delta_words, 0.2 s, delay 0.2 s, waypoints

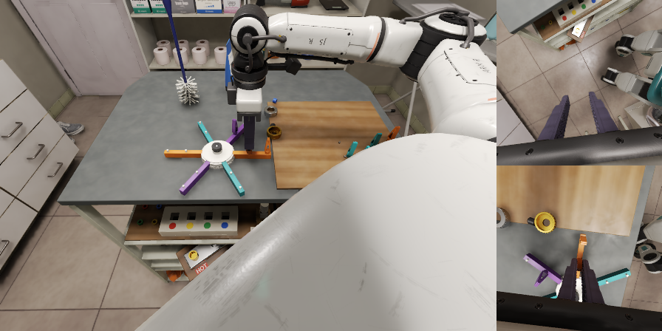R 3 396 407, 0 100 0, -2 0 -100, 10. L -328 278 16, 0 100 0, 95 0 -33, 40. Base. Head -42 50. Camera 454, 0 77 64, 100 0 0

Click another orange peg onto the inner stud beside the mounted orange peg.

R up 5 tipaway 0 open 14 L up 1 tipaway 0 B500500500 E501500
